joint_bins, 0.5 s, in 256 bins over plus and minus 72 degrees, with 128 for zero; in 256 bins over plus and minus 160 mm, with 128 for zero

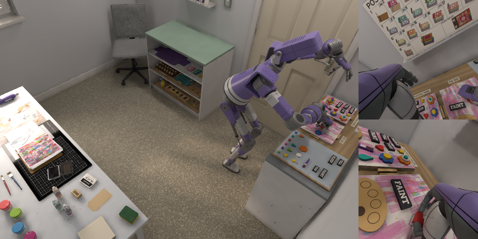R joints 96 23 -90 97 36 -63 61, 536 34 43, 0 0 -100, 92 40 0, 13, tips 18 27 107, 18 65 108, 6 45 63, -10 43 56. L joints 117 44 -46 118 71 -114 60, 477 162 399, 0 0 -100, -100 0 0, 96, tips 15 12 123, 21 -106 124, 4 -106 125, -13 -107 122. Torso joints 397. Base. Camera 321 -1618 1440, -37 59 -72, 84 54 1

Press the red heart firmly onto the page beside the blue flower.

125 127 127 126 124 131 129 0 128 127 129 128 128 128 128 128 128 128 128 128 128 128 128 128 128 128 128 255 128 128 128 128 128 128 128 128 128 128 128 128 128 128 128 128
